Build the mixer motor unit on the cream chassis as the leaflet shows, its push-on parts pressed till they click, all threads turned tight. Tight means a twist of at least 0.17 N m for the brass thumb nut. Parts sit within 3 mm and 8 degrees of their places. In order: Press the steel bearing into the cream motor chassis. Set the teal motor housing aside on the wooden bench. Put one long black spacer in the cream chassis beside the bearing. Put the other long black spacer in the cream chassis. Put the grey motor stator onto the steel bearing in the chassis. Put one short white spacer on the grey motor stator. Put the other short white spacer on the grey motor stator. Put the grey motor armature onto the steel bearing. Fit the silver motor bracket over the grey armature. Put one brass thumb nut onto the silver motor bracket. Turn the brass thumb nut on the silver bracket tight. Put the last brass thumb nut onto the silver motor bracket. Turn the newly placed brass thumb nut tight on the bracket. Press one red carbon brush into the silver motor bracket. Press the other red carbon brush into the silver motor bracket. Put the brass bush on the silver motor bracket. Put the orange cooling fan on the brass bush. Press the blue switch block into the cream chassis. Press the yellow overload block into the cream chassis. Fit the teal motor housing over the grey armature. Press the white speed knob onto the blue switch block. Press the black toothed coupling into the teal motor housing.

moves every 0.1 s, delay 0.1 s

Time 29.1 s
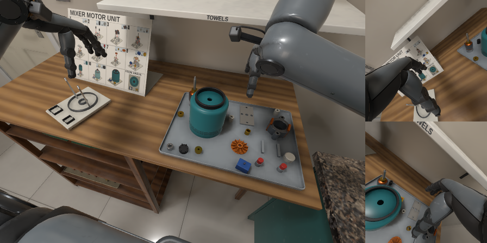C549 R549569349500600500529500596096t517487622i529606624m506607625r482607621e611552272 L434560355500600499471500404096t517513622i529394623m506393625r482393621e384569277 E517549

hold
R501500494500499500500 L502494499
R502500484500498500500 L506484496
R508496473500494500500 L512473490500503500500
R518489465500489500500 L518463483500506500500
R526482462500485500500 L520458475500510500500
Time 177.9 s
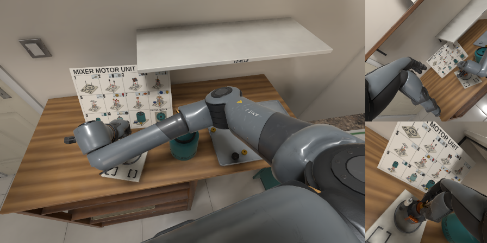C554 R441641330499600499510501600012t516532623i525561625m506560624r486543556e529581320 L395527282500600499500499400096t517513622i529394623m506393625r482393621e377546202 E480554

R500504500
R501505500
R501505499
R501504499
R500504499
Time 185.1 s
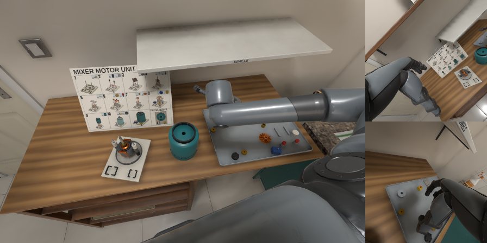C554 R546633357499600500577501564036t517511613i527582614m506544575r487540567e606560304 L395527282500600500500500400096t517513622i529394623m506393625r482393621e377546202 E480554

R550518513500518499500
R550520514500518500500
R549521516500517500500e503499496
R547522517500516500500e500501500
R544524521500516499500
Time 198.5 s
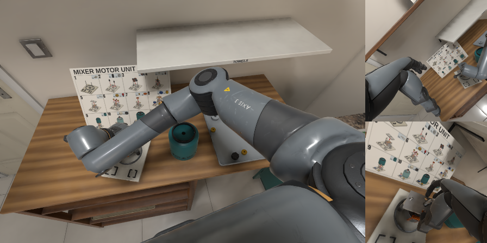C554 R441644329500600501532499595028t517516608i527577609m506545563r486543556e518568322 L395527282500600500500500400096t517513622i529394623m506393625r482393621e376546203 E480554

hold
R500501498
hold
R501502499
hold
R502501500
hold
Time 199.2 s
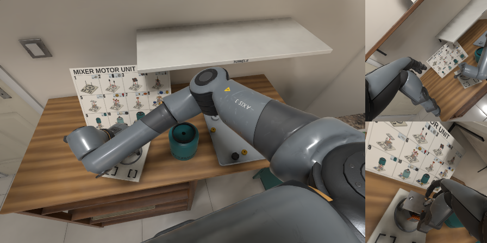C554 R442644329500600501532499595028t518516608i527577609m506545563r486543556e519568322 L395527282500600500500500400096t517513622i529394623m506393625r482393621e377546203 E480554

R502502501
R501502501
hold
R500501500
hold
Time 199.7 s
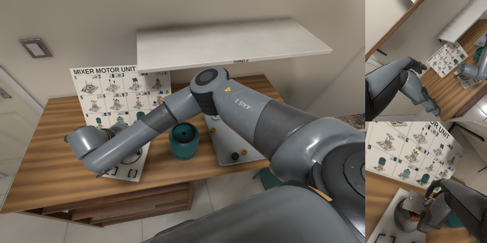C554 R442644329500600501532499595028t518516608i527577609m506545563r486543556e519568322 L395527282500600500500500400096t517513622i529394623m506393625r482393621e377546203 E480554

hold
hold
hold
R500501501
R501502503
R501501503
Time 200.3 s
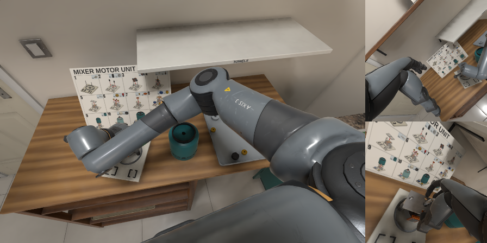C554 R442644329500600501532499595028t518516608i527576609m506545563r486543556e519568322 L395527282500600500500500400096t517513622i529394623m506393625r482393621e377546203 E480554

R500501502
R499502502
R499501501
R498501500
R498501499
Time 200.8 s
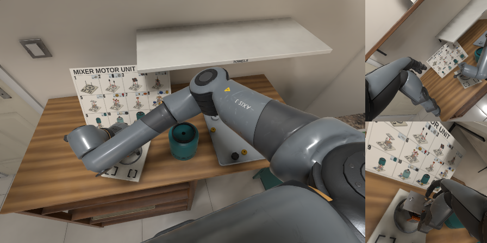C554 R441644330500600501532499595028t517516608i527576609m506545563r486543556e519568322 L395527282500600500500500400096t517513622i529394623m506393625r482393621e376546203 E480554

R498501498
hold
R498502497
R499501497
R499501496
R500502496
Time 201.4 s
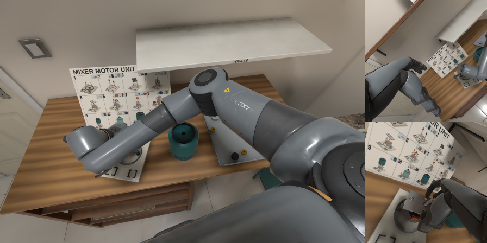C554 R441644329500600501532499595028t517517608i527577609m506545563r486543556e518568321 L395527282500600499500499400096t517513622i529394623m506393625r482393621e376546202 E480554

R501502496
hold
R502501497
R503502497
R503502498
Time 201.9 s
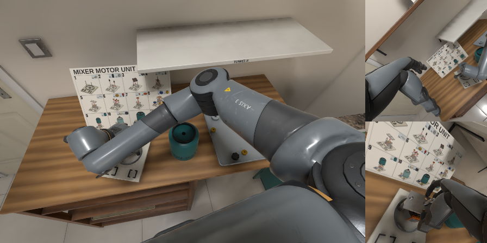C554 R442644329500600501532499595028t518517608i527577609m506545563r486543556e519568321 L396527282500600499500499400096t517513622i529394623m506393625r482393621e377546202 E480554

R503502500
R503502501
R503502502
hold
R502502503
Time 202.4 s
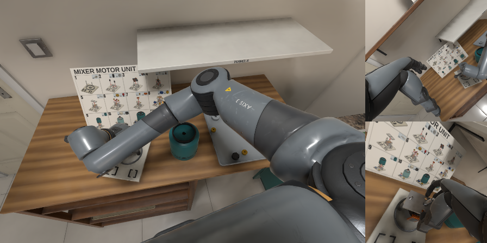C554 R442644329500600501532499595028t518516608i527577609m506545563r486543556e520568322 L396527282500600500500500400096t517513622i529394623m506393625r482393621e377546203 E480554

R501502502
R500502500
R499502499
hold
hold
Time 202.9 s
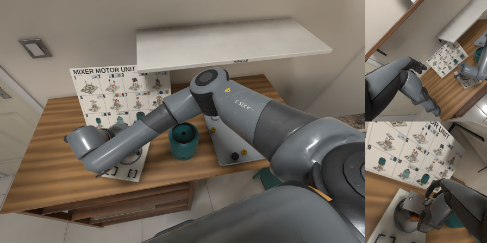C554 R442644329500600501532499595028t518516608i527577609m506545563r486543556e519569322 L395527282500600500500500400096t517513622i529394623m506393625r482393621e377546202 E480554

hold
hold
R501503500
R501502500
R500501500
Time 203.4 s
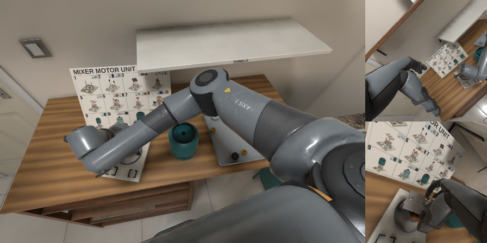C554 R442644329500600501532499595028t518516608i527577609m506545563r486543556e519569322 L395527282500600500500500400096t517513622i529394623m506393625r482393621e377546203 E480554

R500501500
R501500500
R501499499
R501500498
R500501499
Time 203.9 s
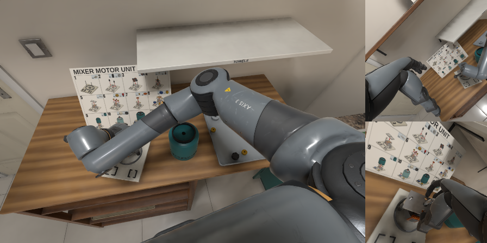C554 R442644329500600500532500595028t518516608i527577609m506545563r486543556e519569322 L396527282500600499500499400096t517513622i529394623m506393625r482393621e377546202 E480554

R500502500t501514496i499487496
R500503500
R501503500
R501502500
R500501501
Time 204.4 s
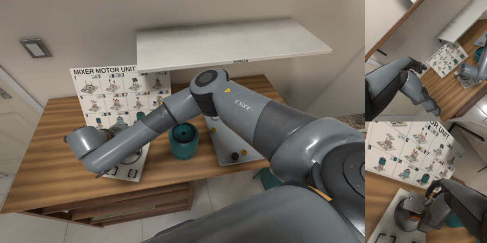C554 R442644329500600501532499595028t518517608i527577609m506545563r486543556e519569322 L395527282500600500500500400096t517513622i529394623m506393625r482393621e377546203 E480554

R499501501
R500500501
R500499502
R500500502
R499501501
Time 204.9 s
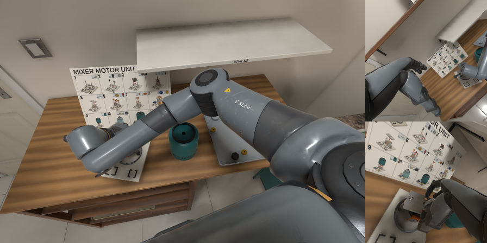C554 R441644329500600500532500595028t517517608i527577610m506545563r486543556e519569322 L395527282500600500500500400096t517513622i529394623m506393625r482393621e377546202 E480554

R499502500
R500502500
R500503500
R500504500
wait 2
R501503501
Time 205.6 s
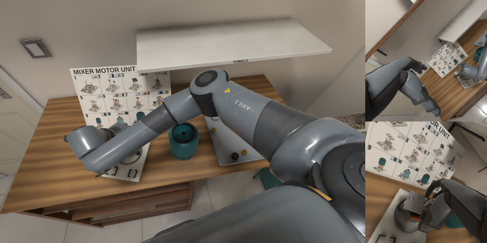C554 R441644330500600501532499595028t516517608i527577610m506545563r486543556e519569322 L395527282500600500500500400096t517513622i529394623m506393625r482393621e376546203 E480554

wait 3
R500502500
hold
R501503501
R502502501
R503501500
R501499500500500500500
R500500500
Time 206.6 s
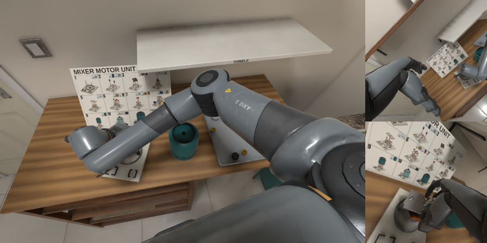C554 R442644329500600500532500595027t517517608i527577610m506545563r486543556e520569322 L396527282500600500500500400096t517513622i529394623m506393625r482393621e377546202 E480554

R500501500
R500502500
R500503500
R500503500
R500502500500499500500t504512497
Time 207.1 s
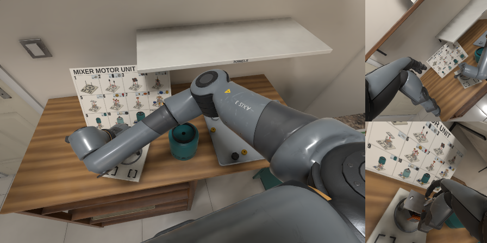C554 R442645329500600501532500595027t517517608i527577610m506545563r486543556e519570322 L395527282500600500500500400096t517513622i529394623m506393625r482393621e377546203 E480554

R500502500
R500502500500499500500
R500503500
R500503500500499501500
hold
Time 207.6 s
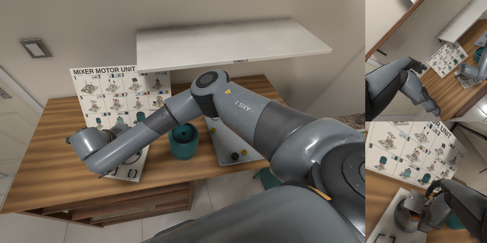C554 R442646329500600501530499595028t517517608i527577610m506545563r486543556e520570322 L395527282500600500500500400096t517513622i529394623m506393625r482393621e376546203 E480554

R500503500499499500500
hold
R500500500500500500500
hold
hold
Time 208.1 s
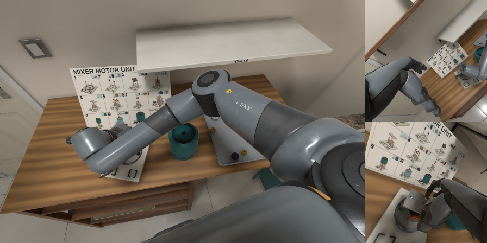C554 R442645329499600501529500596028t518517608i527577610m506545563r486543556e520570322 L395527282500600500500500400096t517513622i529394623m506393625r482393621e377546203 E480554

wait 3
R500502500
R500505500
hold
R500499500
hold
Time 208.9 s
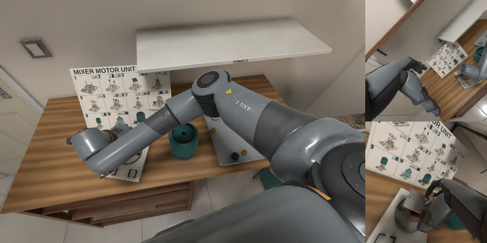C554 R442646330498600501529499596028t518517608i527577609m506545563r486543556e520570322 L395527282500600500500500400096t517513622i529394623m506393625r482393621e376546203 E480554

hold
R500500500
hold
Rt501513497
Rt500508498i499491497
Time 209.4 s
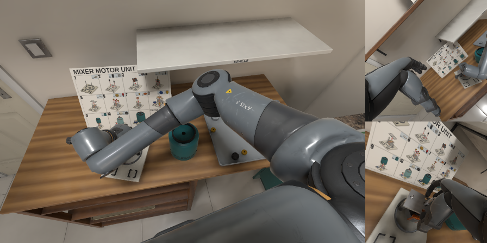C554 R442646329499600501529499596028t518517608i527577610m506545563r486543556e520570322 L395527282500600500500500400096t517513622i529394623m506393625r482393621e377546203 E480554

Rt500501500i500498500
Rt500499500i500501501
Rt501498500i500502503
Rt500497500i500503504
Rt500494505i500504505m500499505r500498504
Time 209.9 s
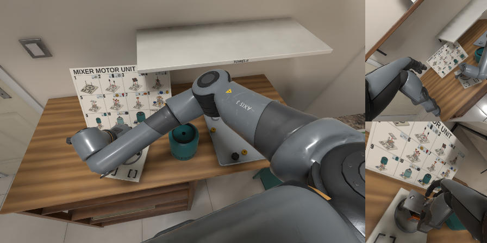C554 R442646329499600501529499596029t518516608i527578611m506545563r486543556e521570322 L396527282500600500500500400096t517513622i529394623m506393625r482393621e377546202 E480554

Ri500502502m500498507r500499505
Ri500502501m500499508r500499505
Rt499499501m500500506r500499506
Rm500501505
Rr500499504
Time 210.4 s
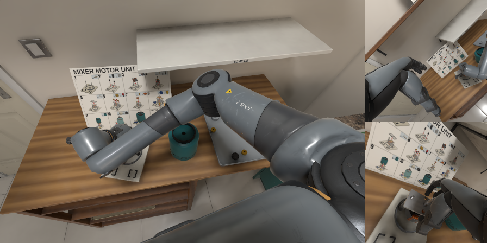C554 R442646329499600501529499596036t518510613i527582615m506543572r487541562e521570322 L396527282500600499500499400096t517513622i529394623m506393625r482393621e377546202 E480554

Rm500500502
hold
R500496500r500500501
R500487500
R502476501
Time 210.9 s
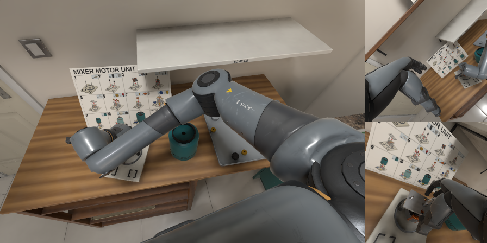C554 R442644329499600501529499596036t517510613i527582615m506544575r487540566e521570322 L396527282500600500500500400096t517513622i529394623m506393625r482393621e377546202 E480554

R507464502
R509463502e512481510
R506477501
hold
R500500500
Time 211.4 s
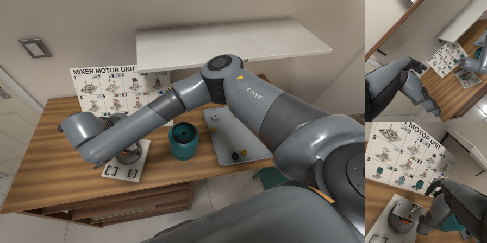C554 R444630330498600501529499596036t517510613i527582615m506544575r487540567e525563326 L395527282500600500500500400096t517513622i529394623m506393625r482393621e376546202 E480554

hold
hold
hold
Rt500499502i500502502m500500502
Rt500494507i501509508m500503518
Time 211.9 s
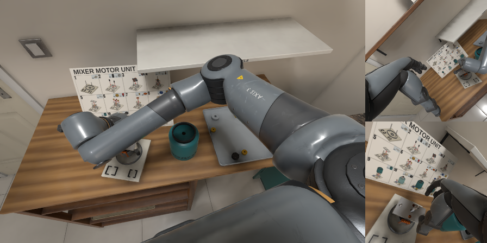C554 R445630330499600501529499596036t517510613i527582615m506544575r487540567e525563326 L395527282500600500500500400096t517513622i529394623m506393625r482393621e377546202 E480554

Rt500485510i501517509m500519538
Rt500480507i502520505m500551545
Ri501511502m500555533
Ri500504500m500542511
Rt500497499i500502500m500522500
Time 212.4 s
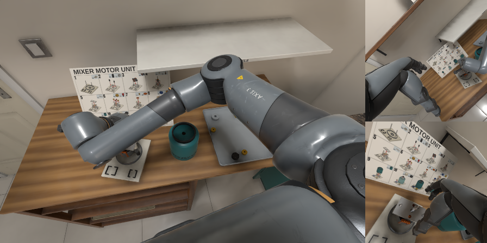C554 R445630330499600501529499596093t517489623i529605624m506593626r487540567e525563326 L396527282500600500500500400096t517513622i529394623m506393625r482393621e377546202 E480554

hold
hold
R514481503500502500500t500510501i499495500m500491500
R529465506500503500500t500516502i499488501m500487500e527481512
R542466508500504500500t500517501i499488500m500487500e536469514
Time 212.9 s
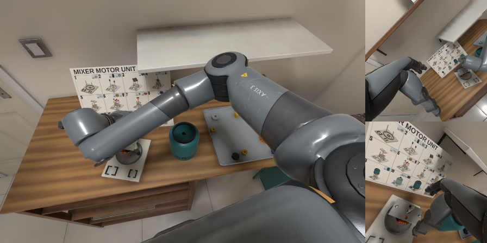C554 R449625331499600501531499595092t517493623i529601625m506601624r487540567e527562327 L396527282500600500500500400096t517513622i529394623m506393625r482393621e377546202 E480554

R550476509499504500500t500513500i499488500m500488500e541474511
R554489509499505499500t500512500i499488500m500488500e546486507
R555500509500505499500t500514500i499487500m500488500e550492503
R555507510500506499500t500515500i499488500m500488500
R554509511499506499500i499488500m500488500
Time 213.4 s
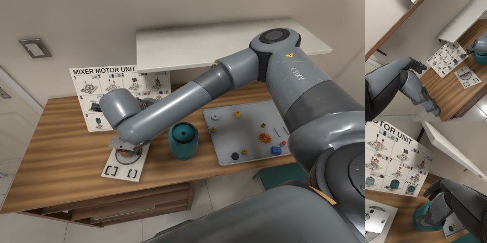C554 R475618336498600501538499592050t517515624i527581625m506582624r487540567e550551332 L395527282500600500500500400096t517513622i529394623m506393625r482393621e377546202 E480554

R554511513499505499500t500508500i499489500m500489500
R553510515500505499500t501502500i500498500m500498500r500500499e549493488
R552509518500506500500t500498500i500498500m500499500r500499500e544491486
R551509521500506500500t500499500i500499500m500499500r500499500
R550509524500505499500t500507499i500494499m500495499r500500499
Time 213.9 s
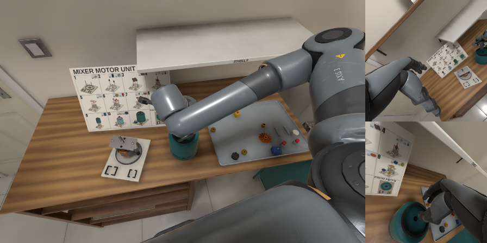C554 R503623345499600501548500588033t517522624i526572625m506573624r487540566e576549327 L395527282500600500500500400096t517513622i529394623m506393625r482393621e377546202 E480554

R549509526500505499500t500502500i500498500m500498500r500501500
R548509525500505500500t500504500i500498500m500498500
R549511520500505500500t500498500i500501500r500500501
R551515511500504500500t500499500
R551519501500503500500i500501500
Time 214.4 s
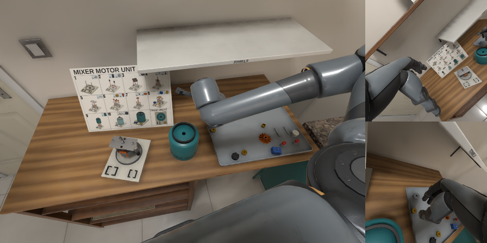C554 R530629357499600500555500583026t517526623i525568624m506569624r487540567e596546315 L395527282500600499500499400096t517513622i529394623m506393625r482393621e377546202 E480554

R549522490500502500500
R545523481500502500500
R541525473
R537526469
R534528466
